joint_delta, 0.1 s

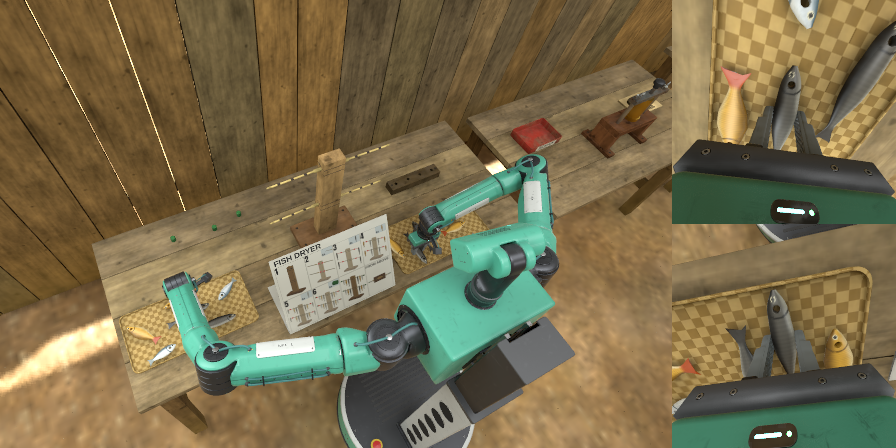R joints 84 46 -113 127 -111 71 -94, 407 -177 18, 0 0 -100, 0 100 0, 28. L joints 94 74 -121 75 -81 63 -84, 534 661 18, 0 0 -100, -99 -13 0, 28. Torso joints 591. Base. Camera -148 596 1481, 45 -31 -84, -46 -88 8

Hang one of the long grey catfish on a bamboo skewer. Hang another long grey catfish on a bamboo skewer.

R517506512514522514498498 L521512507514490525506498 T502 B500500500
